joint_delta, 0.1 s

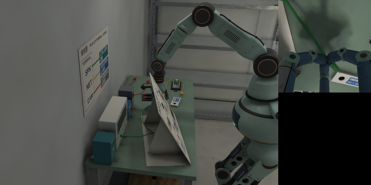R joints 10 45 98 -2 32 100, 490 -97 39, -3 -4 -100, -30 -95 4, 2, tips 0 -4 132, 12 8 132, -8 4 131. Torso joints 297. Base. Camera 378 1297 797, 15 -89 -44, -99 -17 1

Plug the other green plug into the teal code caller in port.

R500496499500506499498t500504497i493495495m505497496 B500500500
